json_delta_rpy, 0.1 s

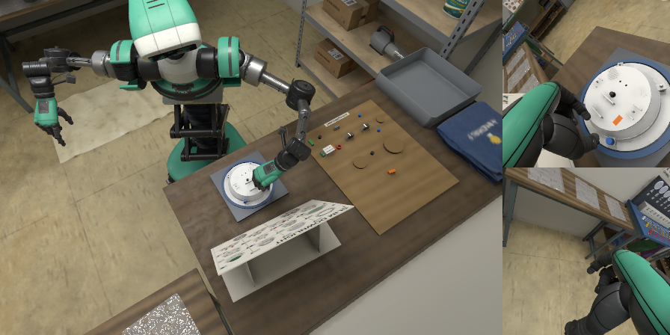R 398 -382 1013, 0 0 -100, 100 1 0, 55, tips 15 -1 125, 15 94 125, 6 43 74, -10 40 66, -22 39 60. L 557 322 893, 1 0 -100, -24 97 0, 12, tips 15 -28 124, 15 -66 125, 6 -43 74, -10 -40 66, -22 -39 60. Base. Camera 1056 301 1870, -50 -2 -87, 1 100 -3

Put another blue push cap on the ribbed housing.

{"left": {"position": {"x": -17.3, "y": 21.0, "z": 0.8}, "rotation": {"roll": 0.0, "pitch": 0.1, "yaw": 3.4}}}
